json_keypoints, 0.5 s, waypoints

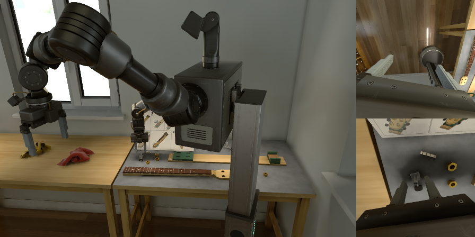R 601 -310 855, 0 0 -100, -89 -46 0, 45. L 417 476 1333, 0 0 -100, 0 -100 0, 110. Base. Camera -228 969 1692, 37 -85 -38, -92 -39 -2
{"right": {"points": [601.1, -310.1, 975.3, 630.1, -294.9, 855.4, 572.6, -325.0, 855.3]}, "left": {"points": [417.2, 475.8, 1452.6, 417.2, 410.8, 1332.6, 417.2, 540.8, 1332.6]}, "base": [0.0, 0.0, 0.000]}

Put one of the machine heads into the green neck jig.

{"right": {"points": [601.2, -308.4, 939.6, 630.4, -293.2, 819.7, 572.9, -323.4, 819.5]}, "left": {"points": [417.6, 476.1, 1452.3, 417.6, 411.0, 1332.4, 417.6, 541.0, 1332.3]}, "base": [-0.2, 0.0, 0.000]}
